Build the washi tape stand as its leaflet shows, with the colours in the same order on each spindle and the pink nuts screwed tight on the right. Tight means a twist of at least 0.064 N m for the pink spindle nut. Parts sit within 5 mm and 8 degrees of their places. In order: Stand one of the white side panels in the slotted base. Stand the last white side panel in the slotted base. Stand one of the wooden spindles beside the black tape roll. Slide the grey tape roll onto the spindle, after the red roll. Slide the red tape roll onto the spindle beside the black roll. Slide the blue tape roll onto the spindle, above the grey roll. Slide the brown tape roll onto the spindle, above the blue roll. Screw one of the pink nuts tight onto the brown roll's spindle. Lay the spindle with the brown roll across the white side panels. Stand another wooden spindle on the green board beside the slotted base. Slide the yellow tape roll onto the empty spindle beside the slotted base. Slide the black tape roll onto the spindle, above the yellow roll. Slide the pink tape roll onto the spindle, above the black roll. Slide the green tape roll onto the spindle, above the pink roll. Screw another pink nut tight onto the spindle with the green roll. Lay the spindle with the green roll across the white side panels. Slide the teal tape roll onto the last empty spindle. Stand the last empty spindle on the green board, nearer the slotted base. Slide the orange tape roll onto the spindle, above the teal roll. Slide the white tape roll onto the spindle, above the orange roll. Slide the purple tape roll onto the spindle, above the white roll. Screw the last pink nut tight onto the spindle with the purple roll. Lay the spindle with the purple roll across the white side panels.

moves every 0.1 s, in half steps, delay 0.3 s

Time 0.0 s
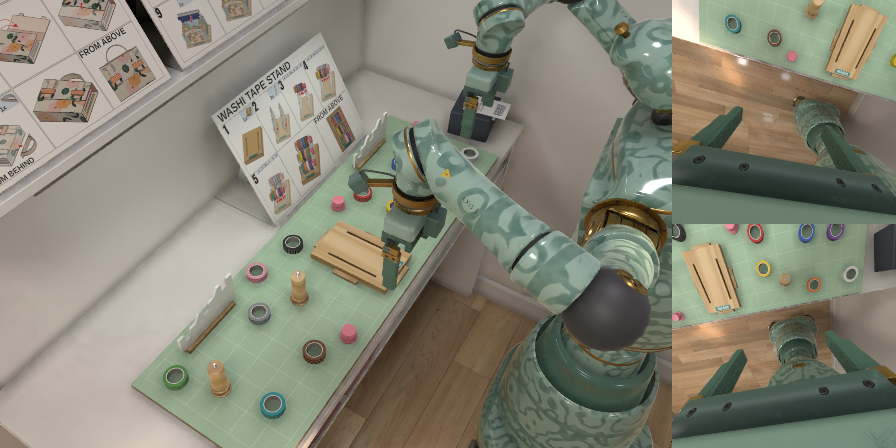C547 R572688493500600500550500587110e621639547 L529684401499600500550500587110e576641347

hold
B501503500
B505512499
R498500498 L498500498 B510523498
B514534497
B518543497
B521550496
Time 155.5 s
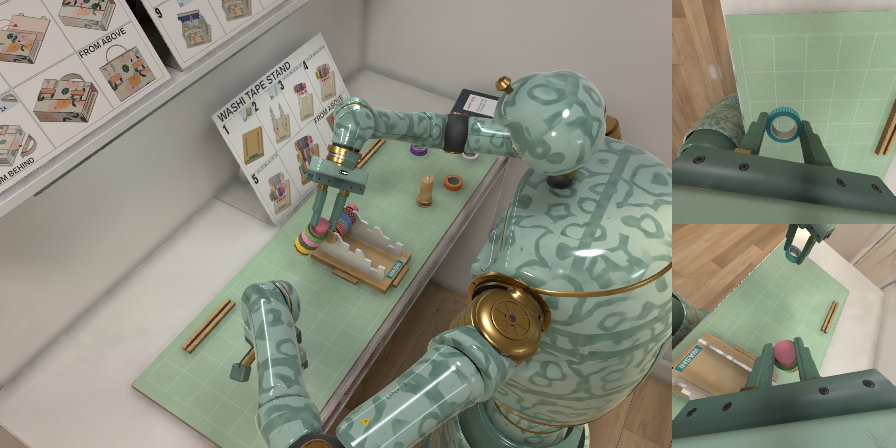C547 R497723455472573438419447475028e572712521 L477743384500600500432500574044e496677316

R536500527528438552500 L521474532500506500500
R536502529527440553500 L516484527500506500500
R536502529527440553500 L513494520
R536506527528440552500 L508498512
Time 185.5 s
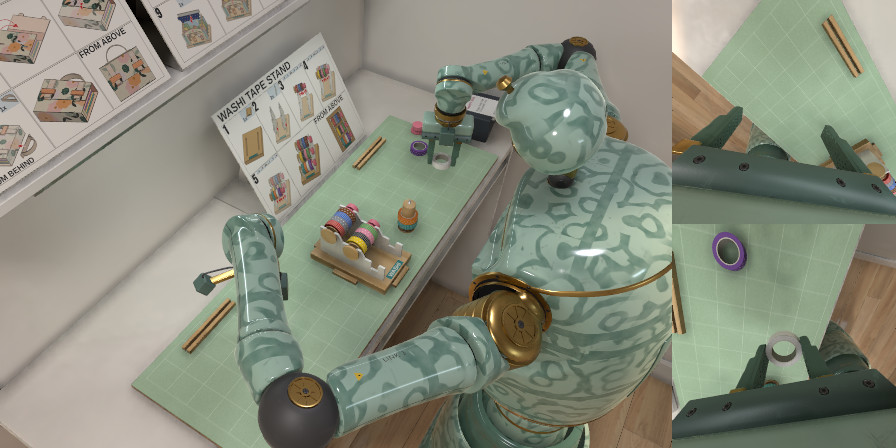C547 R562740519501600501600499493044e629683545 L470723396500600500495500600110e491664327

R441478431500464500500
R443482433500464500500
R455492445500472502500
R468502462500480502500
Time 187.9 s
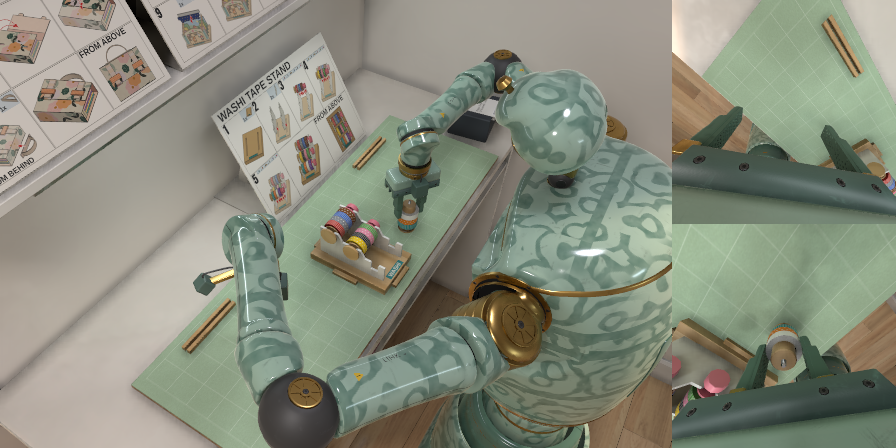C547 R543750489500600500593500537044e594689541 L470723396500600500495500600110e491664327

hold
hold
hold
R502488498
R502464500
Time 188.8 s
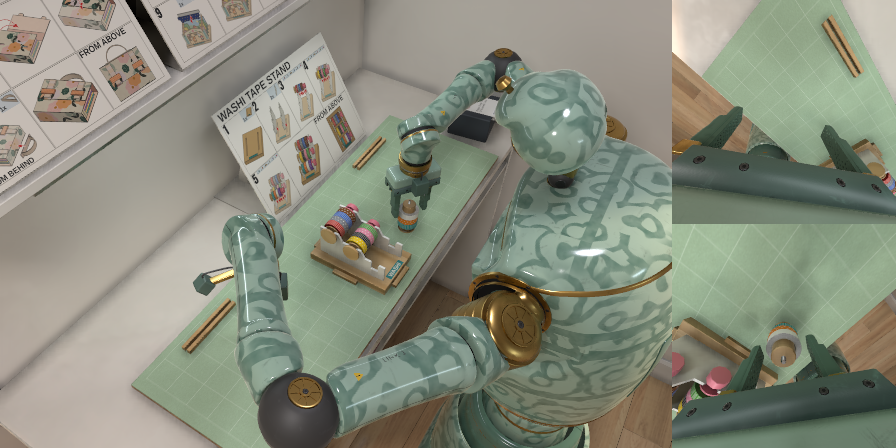C547 R543745489500600500593500537060e595686541 L470723396500600500495500600110e491664327

R518494582500532500500
R520502593500536500500
R520506595500536500500
R522508595500536500500
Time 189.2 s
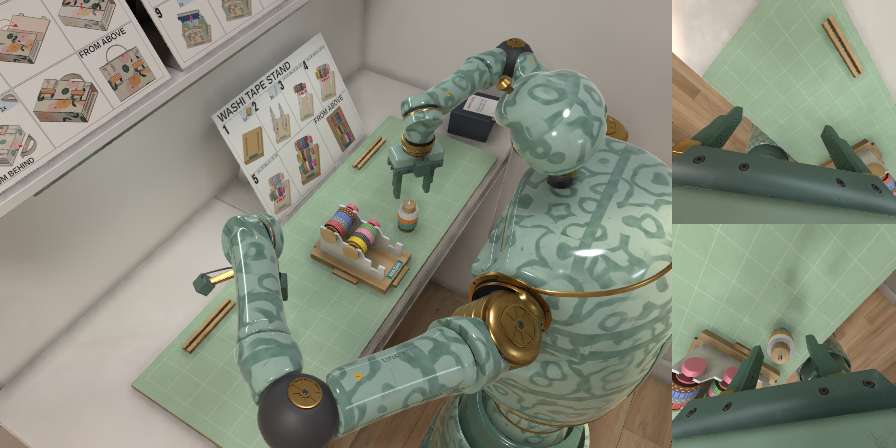C547 R545740499500600500597500524060e605683544 L470723396500600500495500600110e491664327

R522510595502538500500
R520512595502538500500
R520514595502538500500
R520516595500538498500
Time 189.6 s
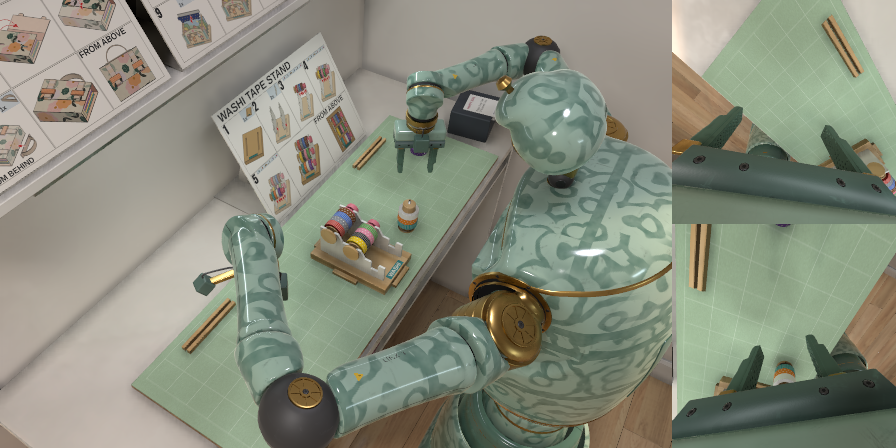C547 R549741520500600499600500496060e619684546 L470723396500600500495500600110e491664327

R520520595500536498500
R520522593502536500500
R518524582502532500500
R514526561502524500500
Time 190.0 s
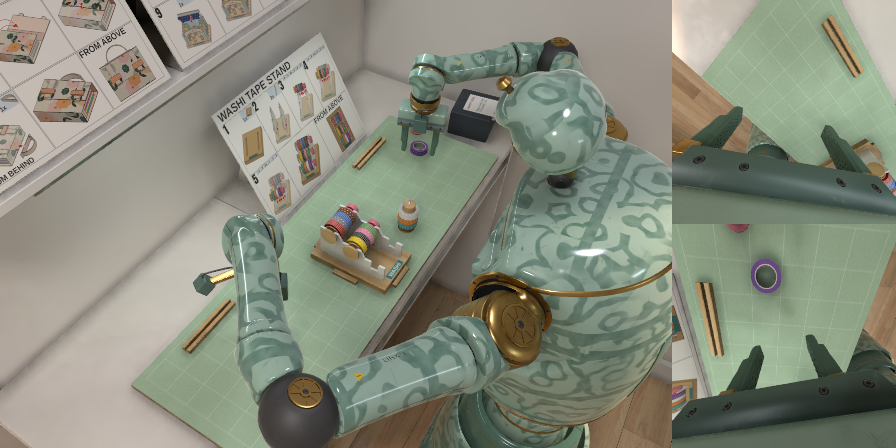C547 R553744541501600499595499467060e626685545 L470723396500600500495500600110e491664327

R510522538502516500500
R503510517
hold
hold
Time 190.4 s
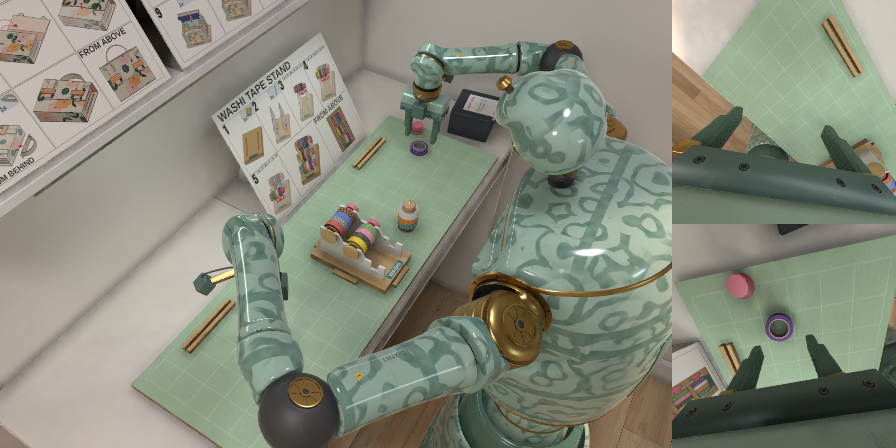C547 R557750558501600499585499448060e628687545 L470723396500600500495500600110e491664327

hold
hold
hold
R500498498
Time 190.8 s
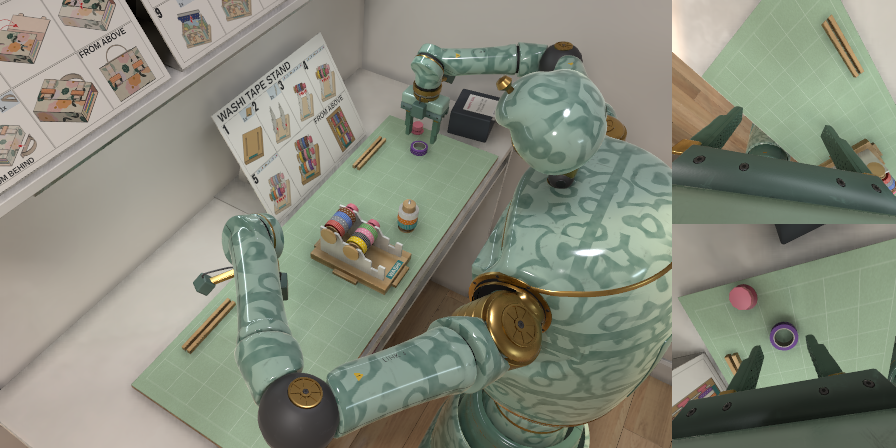C547 R557751559500600500585500447060e628687545 L470723396500600500495500600110e491664327

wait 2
R500524500
R502548500
R502550500
R500538500
R500520498
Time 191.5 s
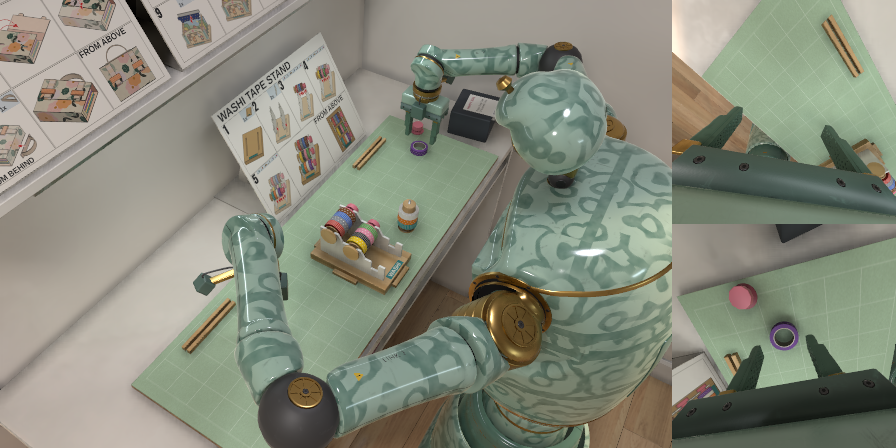C547 R557755559501600500585499447060e627689545 L470723396500600500495500600110e491664327

hold
hold
hold
R500500500502500500460
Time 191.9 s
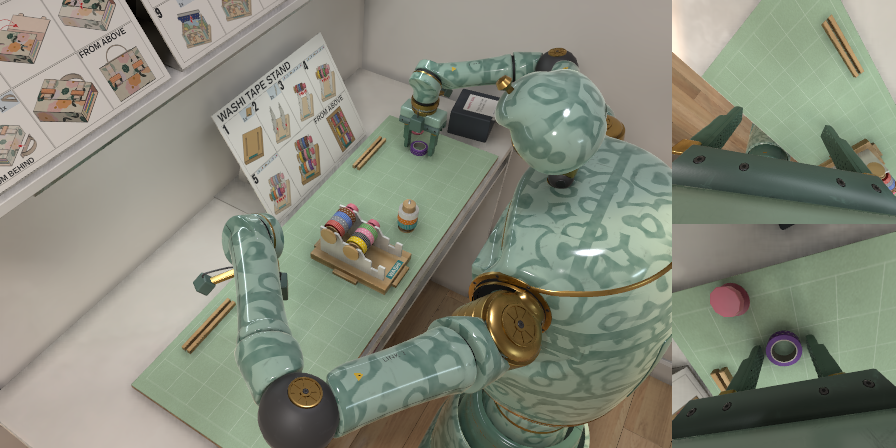C547 R557762558500600500585499447060e626691545 L470723396500600500495500600110e491664327

R500500500500500500460
R502498500500500500460
R502498500500500500490
R501488496500500500490
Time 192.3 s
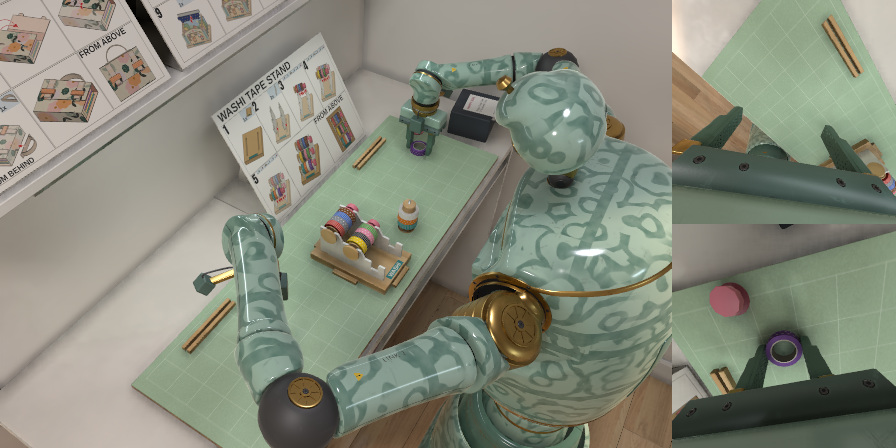C547 R557762559500600500585500447044e626691545 L470723396500600500495500600110e491664327

R498470489500496500490
R493456472500488500500
R485452445500478500500
R481452424500468500500
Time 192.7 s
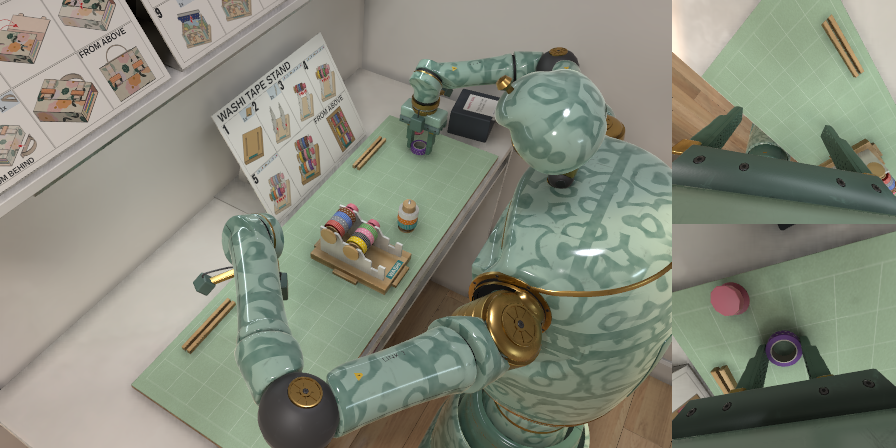C547 R556759558500600500585500448044e627690545 L470723396500600500495500600110e491664327

R479456413498464500500
R478458407498462500500
R478462407498462500500
R477464409498462500500
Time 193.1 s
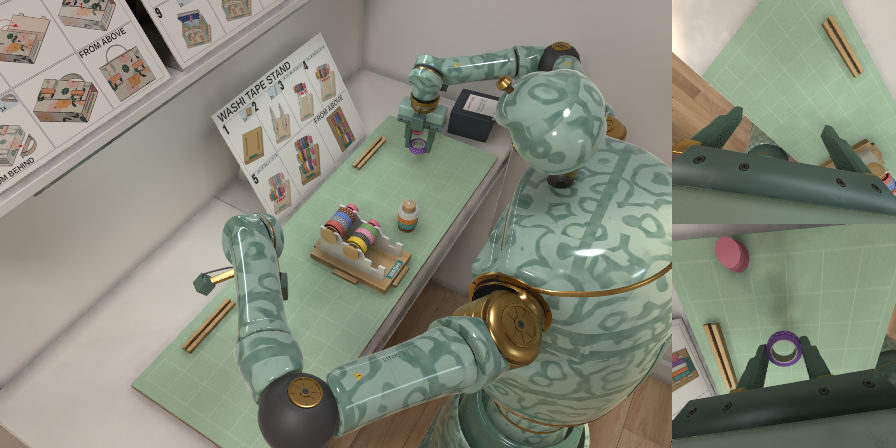C547 R553748543500600501594500467044e625686545 L470723396500600500495500600110e491664327

R477464409500460500500
R477466409500460500500
R477470409498462500500e442480496
R477474409498462500500
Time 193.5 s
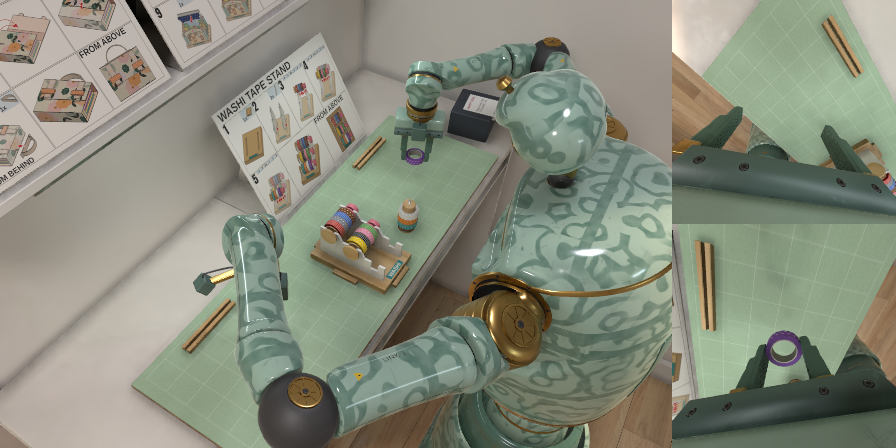C547 R548740523500600501600500496044e617684546 L470723396500600500495500600110e491664327

R477476409500462498500
R481484422500468500500
R486496441498476500500
R492502464498486500500
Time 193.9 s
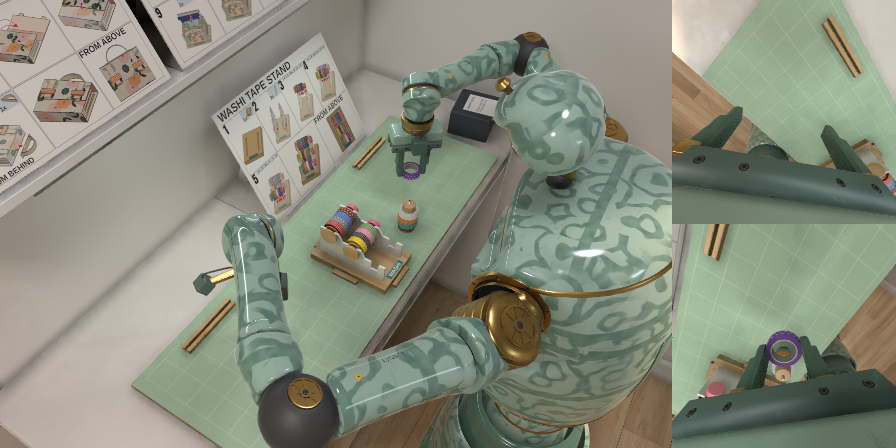C547 R543734503500600501597499525044e603680544 L470723396500600500495500600110e491664327

R497502483
R501502496500498502500
hold
hold
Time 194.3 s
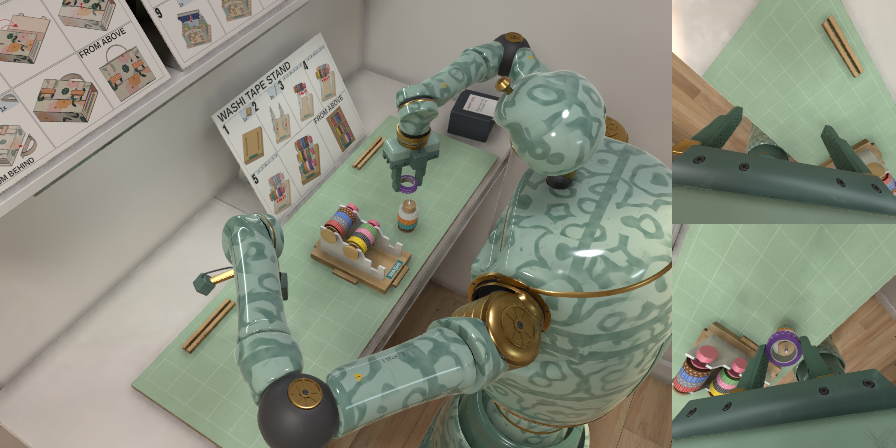C547 R541734494500600500593499537044e596679542 L470723396500600500495500600110e491664327

R500498500
R501500496
R507506481
R512512468
R508518475
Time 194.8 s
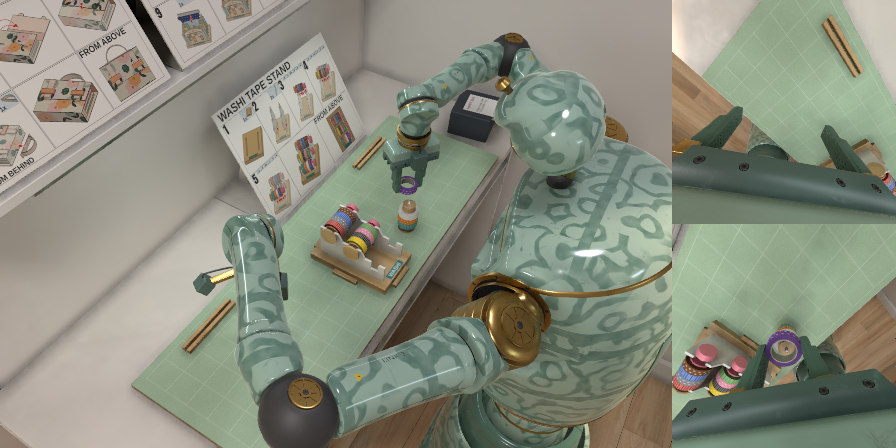C547 R541734494500600500593500537044e596679542 L470723396500600500495500600110e491664327

R504522489
R503522496
R502518500
R502518500
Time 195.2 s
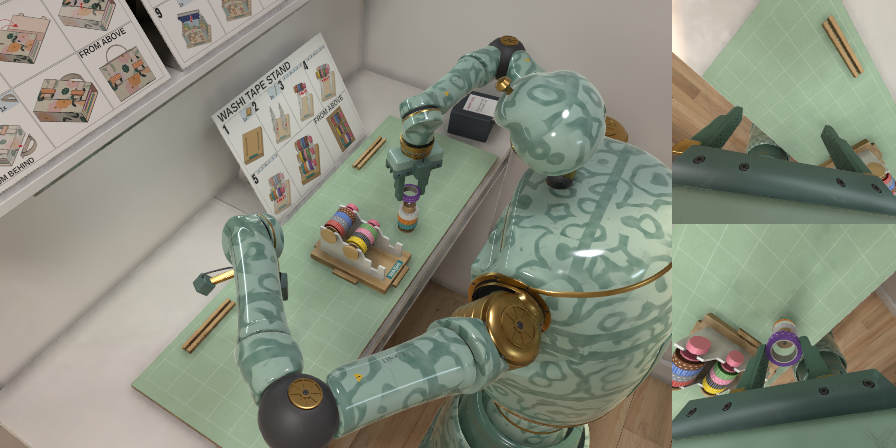C547 R543738489500600501593500537044e594682541 L470723396500600500495500600110e491664327

R502520500
R500524500
R500524500
R500514498
